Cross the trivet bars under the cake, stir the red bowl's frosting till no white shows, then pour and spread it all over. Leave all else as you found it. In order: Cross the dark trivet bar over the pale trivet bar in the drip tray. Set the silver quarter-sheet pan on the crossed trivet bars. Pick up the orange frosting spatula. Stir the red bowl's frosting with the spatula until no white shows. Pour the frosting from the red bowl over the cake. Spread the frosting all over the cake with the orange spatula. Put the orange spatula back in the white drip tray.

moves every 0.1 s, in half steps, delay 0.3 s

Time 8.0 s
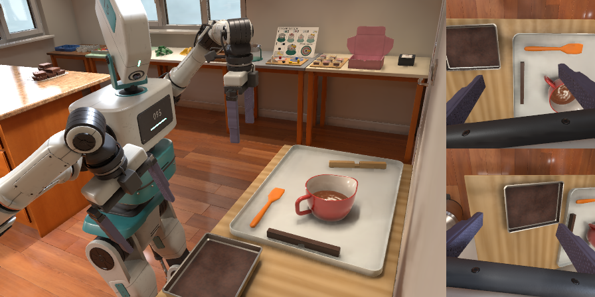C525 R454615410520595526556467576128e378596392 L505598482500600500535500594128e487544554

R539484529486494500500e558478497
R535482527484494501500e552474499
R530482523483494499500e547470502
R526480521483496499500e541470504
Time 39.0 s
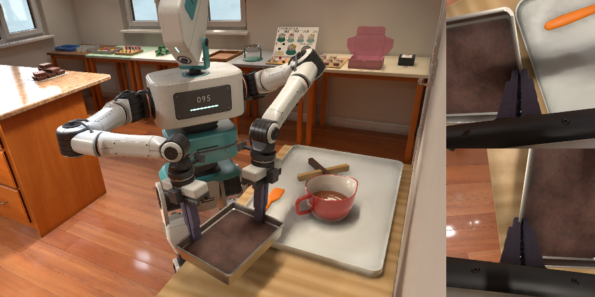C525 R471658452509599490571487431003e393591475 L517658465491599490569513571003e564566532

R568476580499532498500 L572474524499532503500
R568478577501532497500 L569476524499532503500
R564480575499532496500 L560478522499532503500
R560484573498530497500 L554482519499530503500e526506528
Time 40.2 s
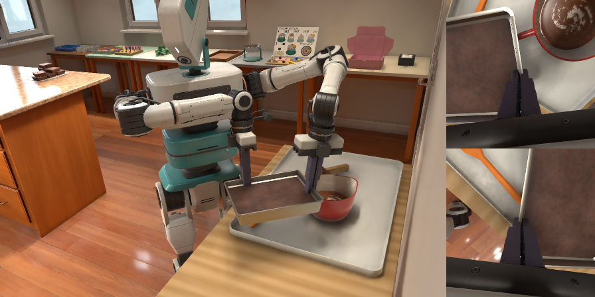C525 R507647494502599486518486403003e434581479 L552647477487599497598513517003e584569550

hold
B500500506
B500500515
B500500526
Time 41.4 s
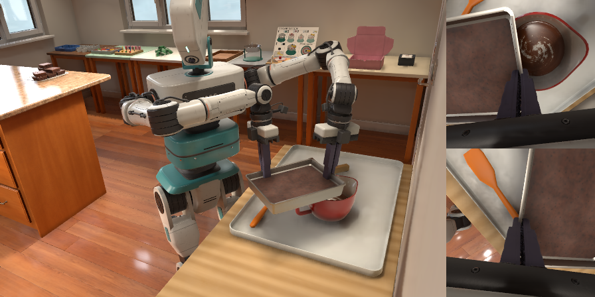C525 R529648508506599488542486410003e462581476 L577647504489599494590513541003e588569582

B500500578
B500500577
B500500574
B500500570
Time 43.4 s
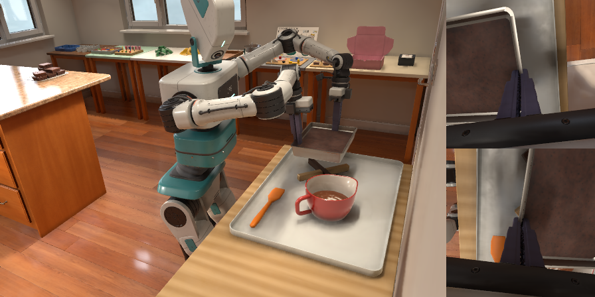C525 R559649560512599493586486451003e524582495 L601648584494599489550512586003e565570655

R503566501500498500500 L501566502
R502560499 L501560502
R500552500 L500550500
R500542500 L500542500e508534502
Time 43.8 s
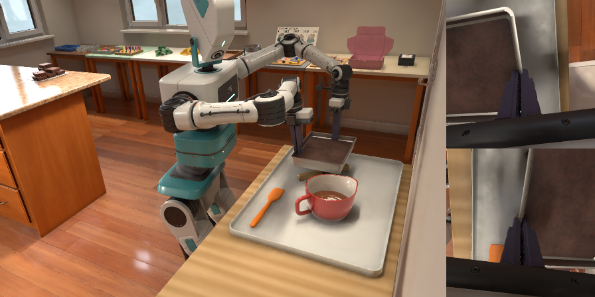C525 R560662561512599494587487452003e525589495 L602662585494599489549512586003e568576654

R499530498 L499530498
R499522498 L499522498
R499512498 L499510498
hold
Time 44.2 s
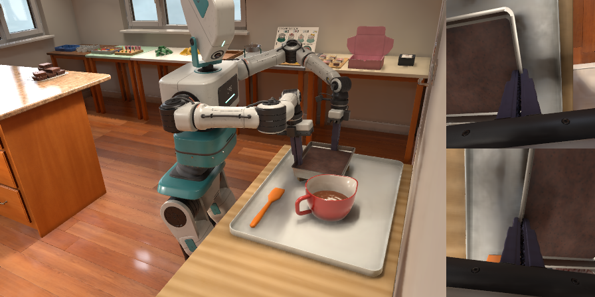C525 R560672561511599494587487452003e526594495 L602672585494599489549512586003e569582654

hold
R499502498499500498525 L501502497497500499525
hold
hold
hold
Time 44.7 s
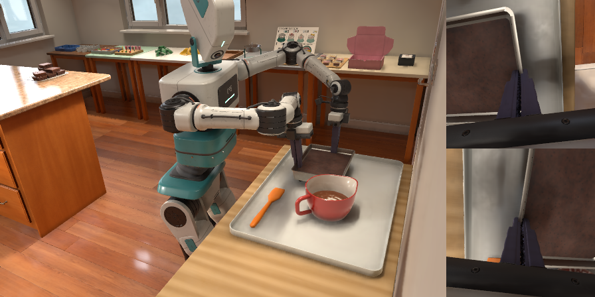C525 R560673561512599494587487452003e526595495 L602673585494599489549512587003e569582654

L500502500
hold
hold
hold
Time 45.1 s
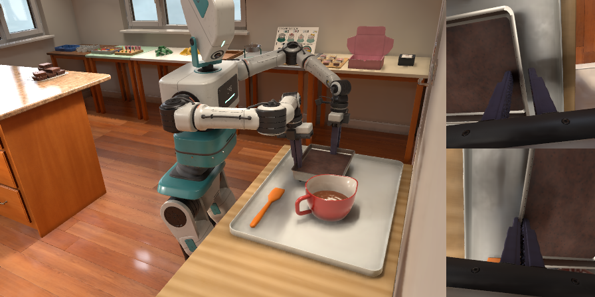C525 R560673561511599494587487452003e526595495 L602673585494599488549513586028e569583654

R501488502
R498464501
R497446488503502498516 L500488500
R495436460508508494500 L501464502
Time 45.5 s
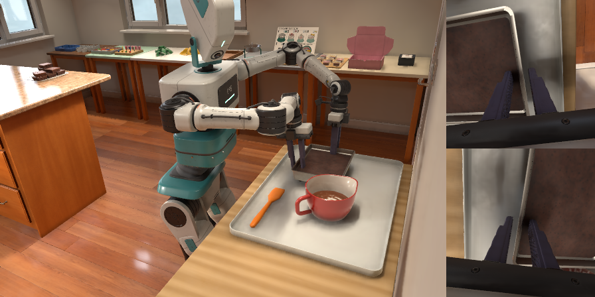C525 R560672561512599494587486452028e526595495 L602673585494599488549513586028e569583654

R494448456507510493500 L501460502
R496476476 L500480500e501516509
Le505542511
Le503544512
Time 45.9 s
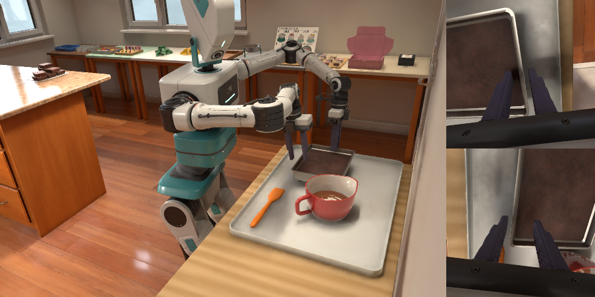C525 R559660554516599497584485447044e521589486 L602668585495599488549513586028e569581656

L500500500e502542511
Le503542505
Le502540503
R500500500 L500500500500500500516e502542503
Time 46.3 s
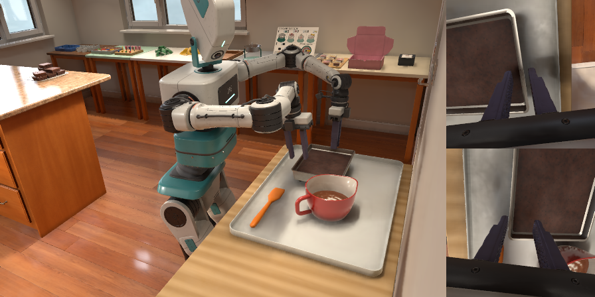C525 R559660554516599497583485447044e521588486 L602667585494599488549513586028e569590658

R495490467507506496500 L484480487501490502500
R490478420514514488500 L463454467502478506500e506504487
R482476390519518485500 L441452441501468509500e508498473
R480482386519518485500 L423470424502460511500e511492462
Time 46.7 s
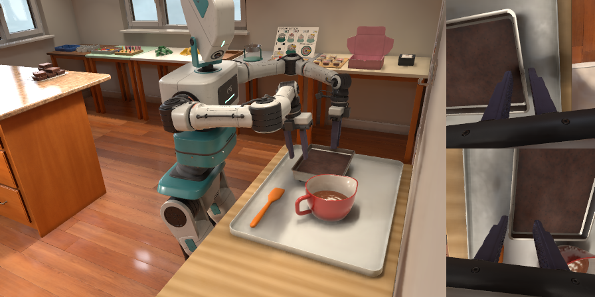C525 R559659551517599498582485445044e519588482 L601666585494599488546513588034e569597659

R481488388519518485500 L416484417502456511500e513492451
R480492386519518485500 L413492416501456512500e511494447
R478494385517518486500 L412498415501458512500e509498446
R478496385517518486500 L413502416501458512500e507500435
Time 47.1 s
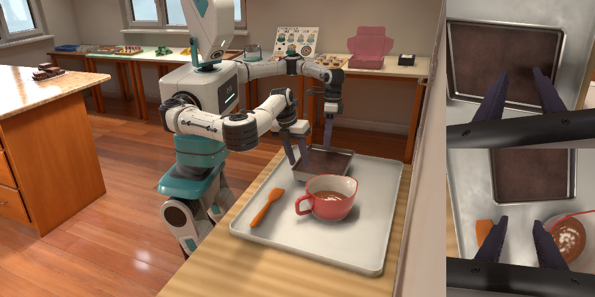C525 R555655527530595509572484432044e495590457 L585658569491599488518514597044e572596650

R478498385517518486500 L415504415499456510500e504498435
R476500384519520485500 L413508416501458512500
R477498386519520485500 L415508415501458512500
R474504385519520485500 L415512415499458510500
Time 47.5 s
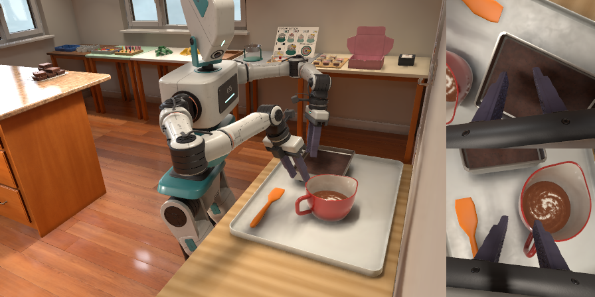C525 R549654498544588519559488420044e461596444 L563658548487598484481513597044e573595636

R476506391519518485500 L416514417499458510500
R476508398516518484500 L416516417501458512500
R480510412513516487500 L417520416499458510500
R483512427512514489500 L417522416499458510500
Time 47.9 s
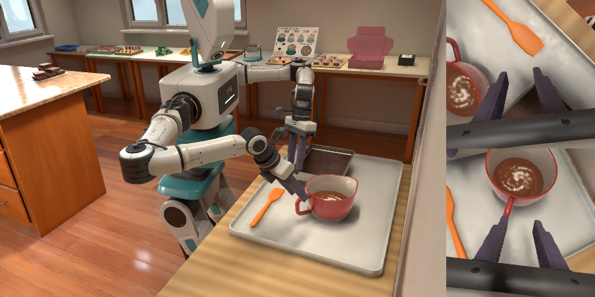C525 R544654477555580524547494412044e433598447 L547661532485597481454510588044e572596618

R487512444512510492500 L421526421499458510500
R489512459508508494500 L424530426499460510500
R494506477 L435534435498464508500
R497502492501502497500 L448536448498470508500
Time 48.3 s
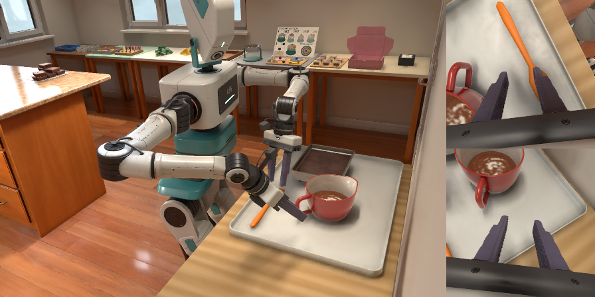C525 R540657460564572525537499407044e423597450 L528666514485596477428505569044e565599599

R500500500 L467536464499480506500
L483536482499488503500
L494526492498494501500
L499512498
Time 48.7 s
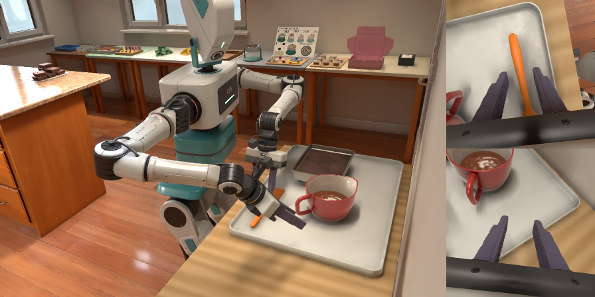C525 R539657457567570525535500406044e421597451 L516674502485595474414500552044e557603588

hold
hold
L507516500
L512532499500498500500
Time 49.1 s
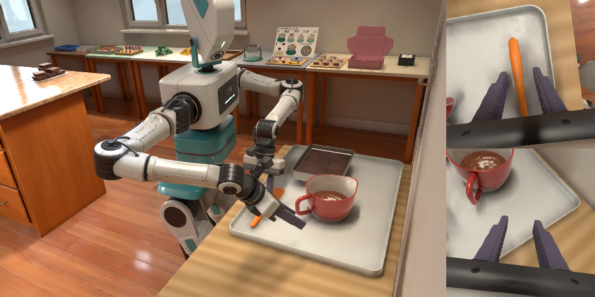C525 R539657457567570525535500406044e421597451 L515677501485595473413500549044e557605587

L509534499
L503526498
L500514500
hold
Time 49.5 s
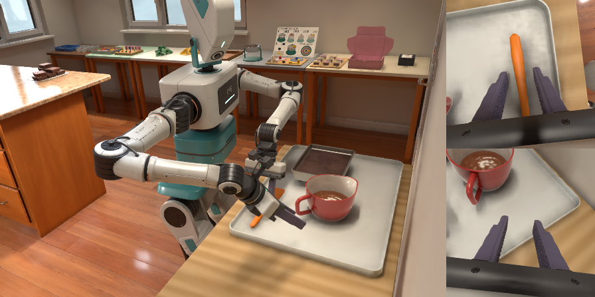C525 R539657457566570525535500406044e421597451 L517682501485595473413500549044e557608587

hold
L500500500500500500460
L500500500500500500460
L500500500500500500460
L500500500500500500469
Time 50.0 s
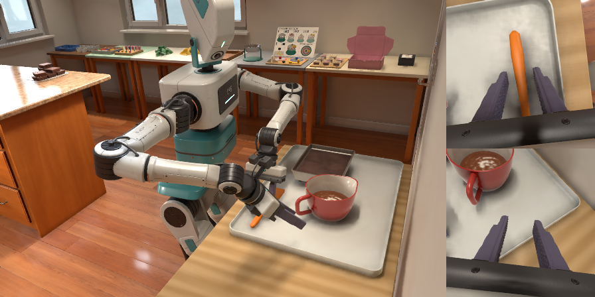C525 R539657457567570525535500406044e421597451 L517684501485595473413500549044e557609587

hold
hold
hold
hold
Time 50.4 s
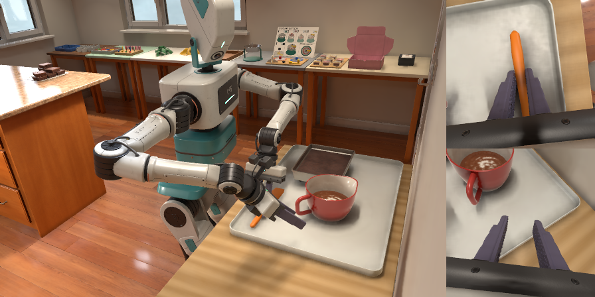C525 R539657457567570525535500406044e421597451 L517684501485595473413500549015e557609587

hold
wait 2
L502478499
L503452498498500501500
L511428495492498503500
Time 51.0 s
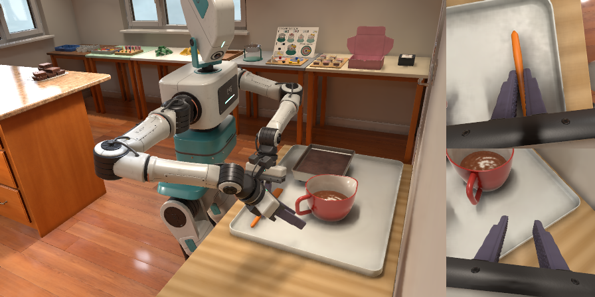C525 R539657457567570525535500406044e421597451 L517684501485595473413500549012e557609587

L522414493484496506500
L536402488477492508500
L548398485471490510500
L557398484466490511500
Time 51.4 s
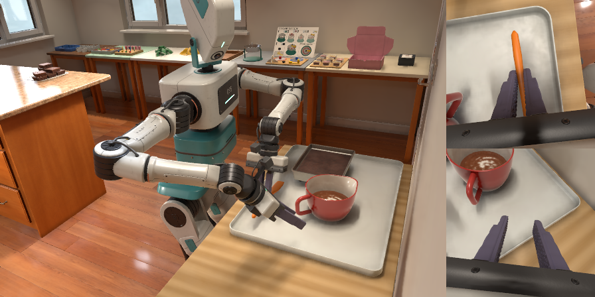C525 R539657457567570525535500406044e421597451 L520670500484593467412501547012e560603591

L563400482463490513500
L568404479461490514500
R499500503 L572408478458488513500
R499502520 L578410480457486514500
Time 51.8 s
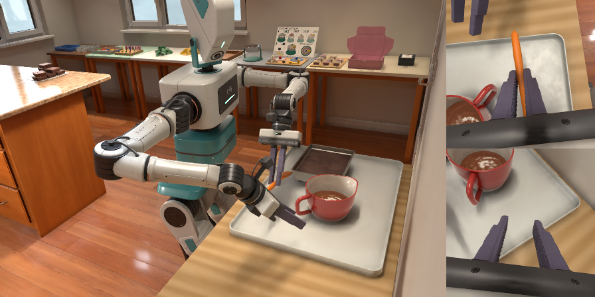C525 R539657457567570525535500406044e421597451 L534644496479577440408505538012e568601606

R500500543 L580412480455486516500
R499498563498498501500 L580418480454486514500e504536545
R497498579e499500498 L580426483456486513500
R498500588501498502500e505504497 L574438485458488513500
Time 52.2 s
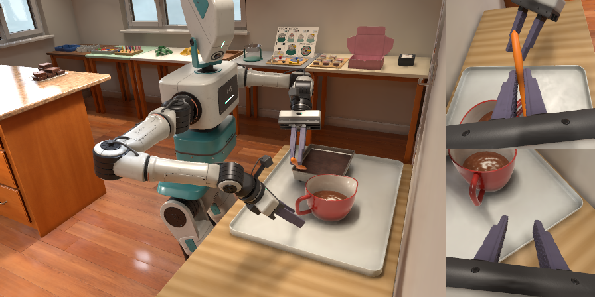C525 R539657464566571525535500406044e420597451 L551625491479551416404505527012e571607619

R501502588e514504493 L568452486463488513500
R509510575502498499500 L555468489468490509500
R516518559502498499500 L543484493474492508500
R520524537 L532498493478494507500
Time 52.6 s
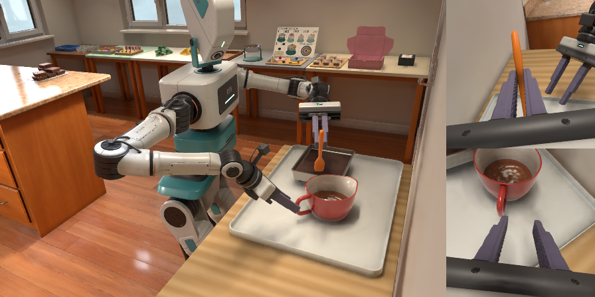C525 R539658483565571526537500407044e422597450 L567612488484522404401502517012e570617625

R521522520 L521508496484494506500
R511514509 L511508498
hold
R500500500
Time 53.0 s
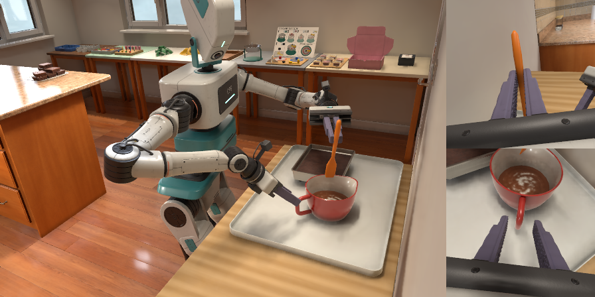C525 R543662490565571527537500407044e429599448 L573612487487508401401500513012e567627624

hold
R503502501 L500504500
R512512504 L502526499
R524524508 L502550499
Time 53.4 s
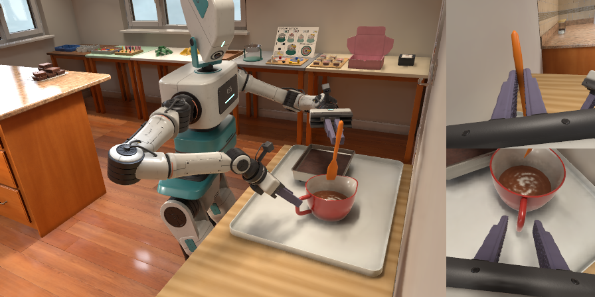C525 R544663490565571527537500407044e430599447 L573612487488507401401500512012e567628624

R534534511 L501572502
R535538513e554512491 L503582508499500498500
R532536512e550508493 L502578521
R529530512 L502568532
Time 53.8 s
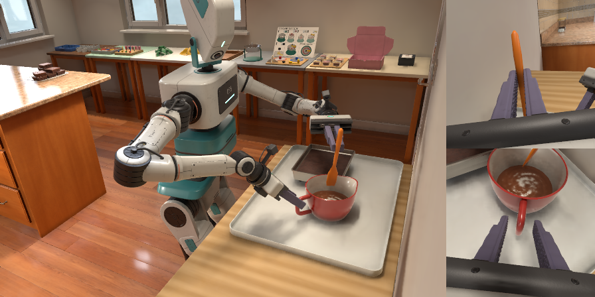C525 R548667492565571527537501407044e437601446 L573622487488507401401500512012e564634625

R523524509 L504554531
R514516507 L504538524
R507508503 L502520513
hold
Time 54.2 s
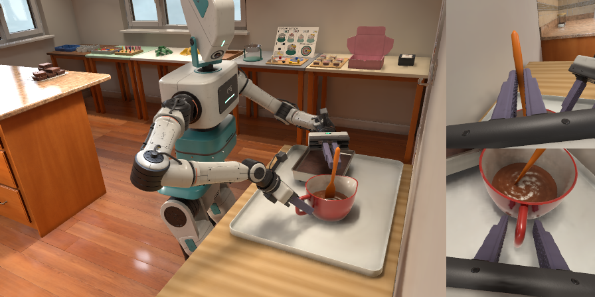C525 R555674494565571527537500407044e447603445 L574637493488507401401501512012e557644629

hold
R500500500498502501460
R500500500498502501460
R500498500500500500460 L500500500
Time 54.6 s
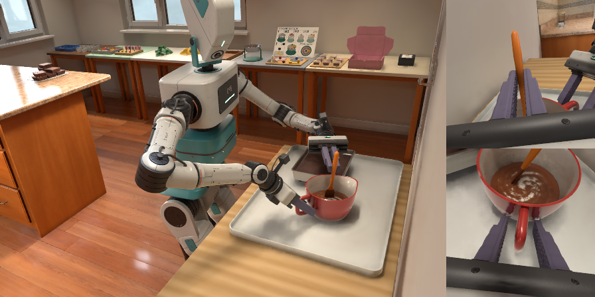C525 R556675495565571527537500407044e448604444 L574640494488507401401501512012e556646631

hold
R500500500
R501500502500500500477
hold
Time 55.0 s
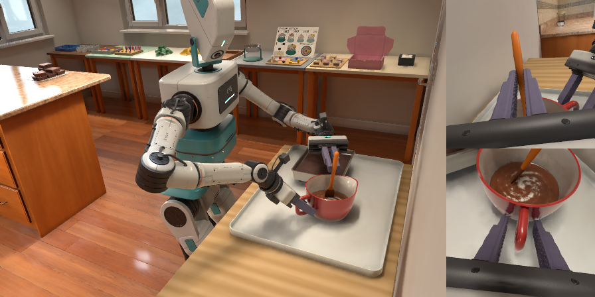C525 R556675494565571526537500407023e448604444 L574640494488507401401501512012e556646631

hold
hold
hold
hold
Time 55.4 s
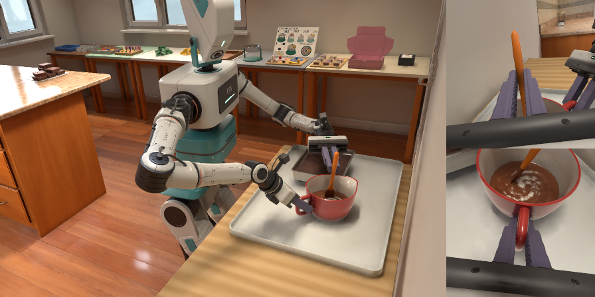C525 R555675494565571526537500407014e448604444 L574640494488507401401501512012e556646631

hold
L471500493
L445500482
L452498450
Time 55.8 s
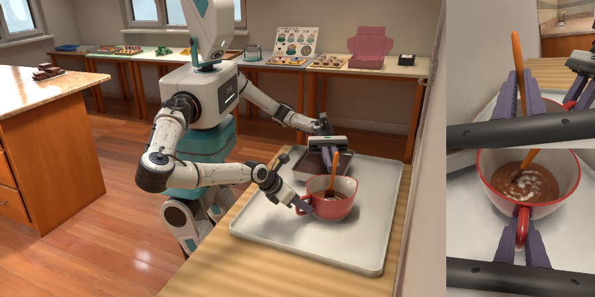C525 R556675494565571526537500407014e448604444 L574640494488507401401501512012e556646631

L479498425
L518500423
L553500443
L572502486
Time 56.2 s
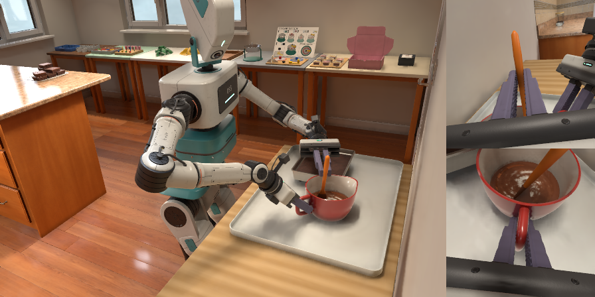C525 R555675494565571526536500407014e448604444 L565640484488507401401501513012e556645623

L574502528
L553500565
L522500587500500500500
L479500581
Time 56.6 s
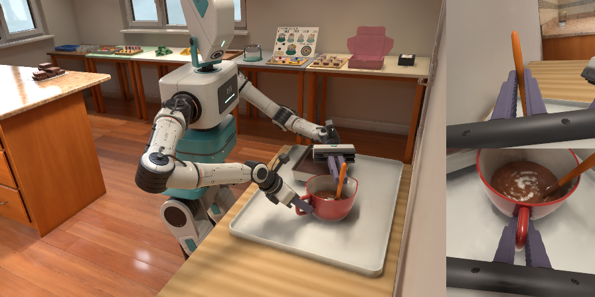C525 R556675494565571526536500407014e448604444 L579640480488507401401500513012e555643614

L445500558
L426500515
L426500475
L450498435
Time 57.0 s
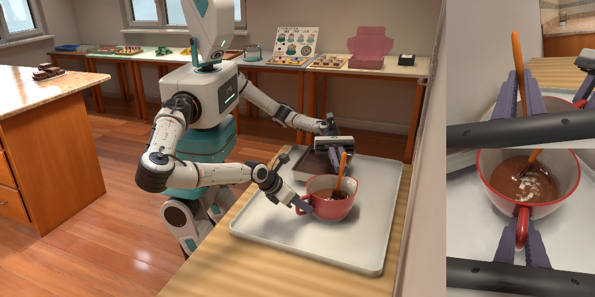C525 R556675494565571526536500407014e448604444 L576640496488507401401501512012e556646631

L481498414
L521500419
L555502442
L574500485
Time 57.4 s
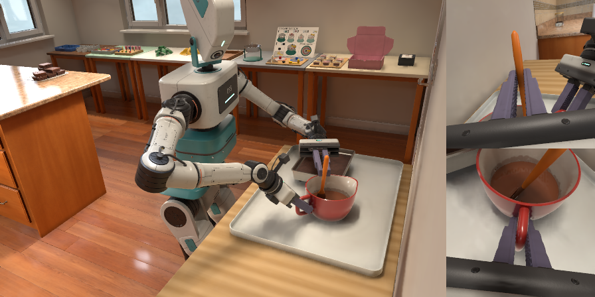C525 R556675494565571526536500407014e448604444 L565639484487507401401500513012e556645623

L574500528
L553500565
L522500587
L479500581
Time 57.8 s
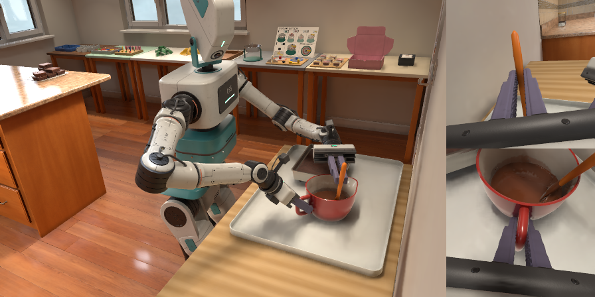C525 R556675494565571526536500407014e448604444 L579640480487507401401500513012e555643614

L445500558
L426500515
L426500475
L450500435
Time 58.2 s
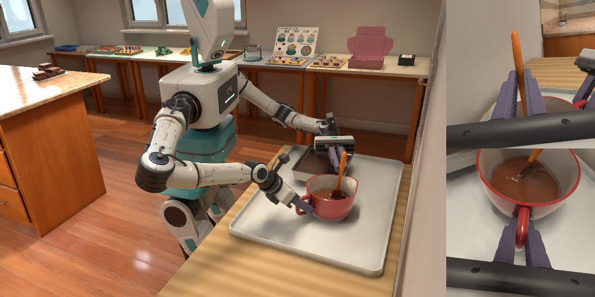C525 R556675494565571526536500407014e448604444 L576640496488507401401501512012e556646631

L481498414
L521498419
L555502442
L574500485
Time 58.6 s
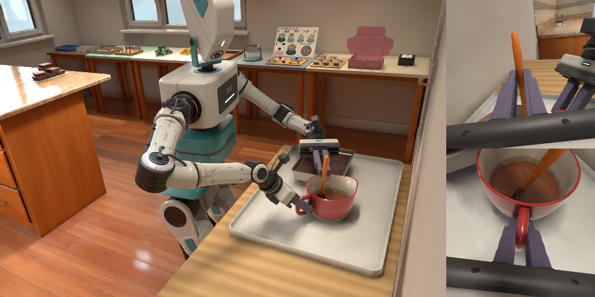C525 R556675494565571526536500407014e448604444 L565639484487507401401500513012e555645623

L575500527
L553500565
L522500587
L478500582
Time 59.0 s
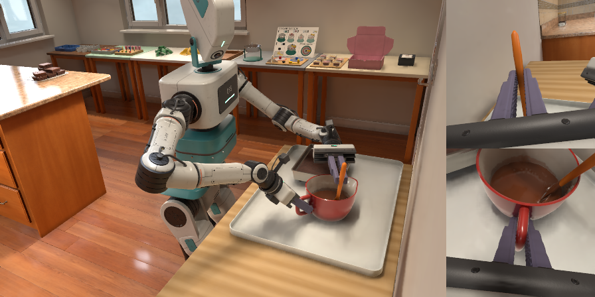C525 R556675494565571526536500407014e448604444 L579640479487507401401500513012e555643613

L445500558
L426500515
L427500474
L450500435
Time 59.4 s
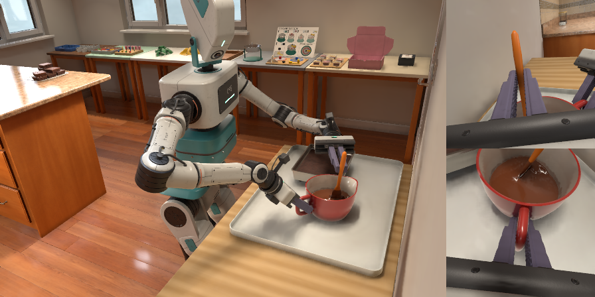C525 R556675494565571526536500407014e448604444 L576640496488507401401501512012e556647631

L481498414
L521498419
L555500442
L574500485
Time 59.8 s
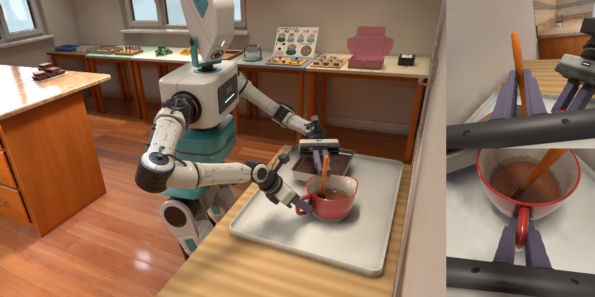C525 R556675494565571526536500407014e448604444 L565640484487507401401500513012e555646623

L574500528
L550500565
L517500583
L476502572
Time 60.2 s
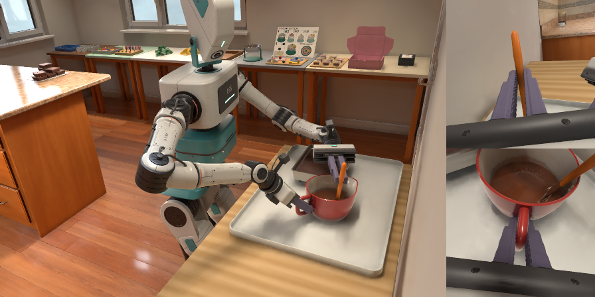C525 R556675494565571526536500407014e448604444 L578640479487507401401500513012e554643613

L453500548
L465500523
L487500506
hold
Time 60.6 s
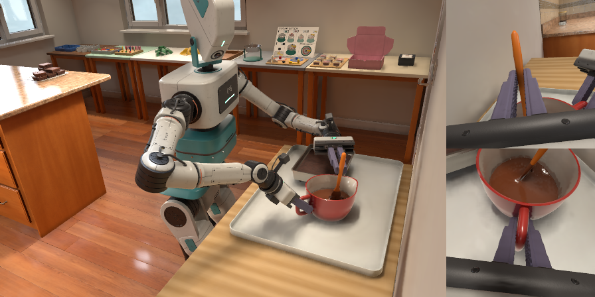C525 R556675494565571526536500407014e448604444 L575640495488507401401501512012e555647630

hold
hold
hold
hold
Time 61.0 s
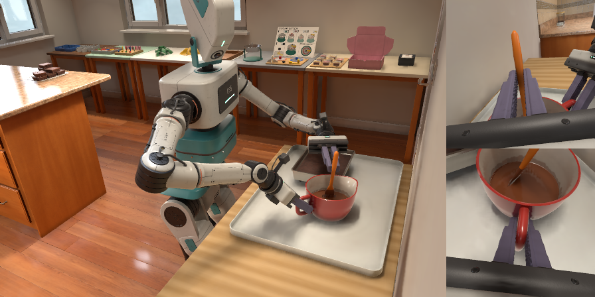C525 R556675494565571526536500407014e448604444 L574640495488507401401500513012e555647631

hold
hold
L470500491
L445500474
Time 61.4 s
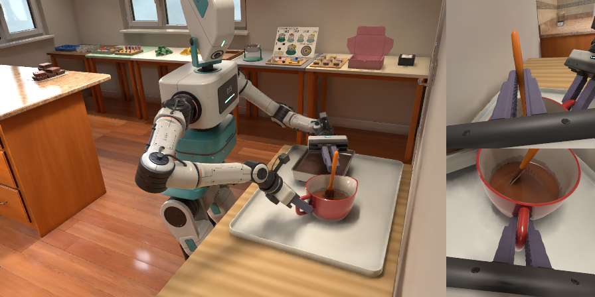C525 R556675494565571526536500407014e448604444 L574640495488507401401500513012e555647631

L452498446
L478500423
L518502423
L553500443
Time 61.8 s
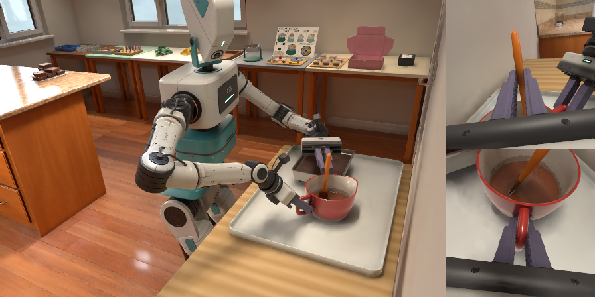C525 R556675494565571526536500407014e448604444 L566639489488507401401500512012e555646627

L572500486
L574500528
L553500565
L522498587
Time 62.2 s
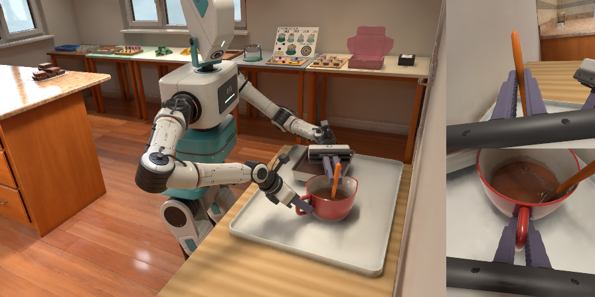C525 R556675494565571526536500407014e448604444 L575640477487507401401500513012e554644612

L481500583
L446500560
L426500515
L425500473e495506496
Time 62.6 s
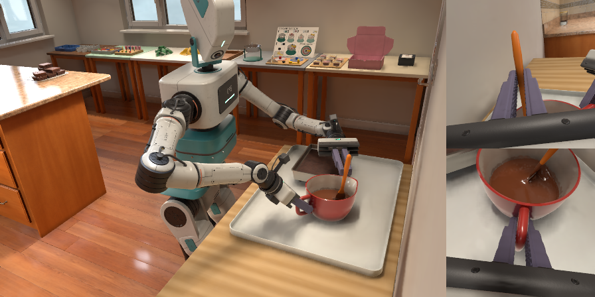C525 R556675494565571526536500407014e448604444 L580640493488507401401501512012e556646627

L450500435
L481498414
L522498421
L555500442
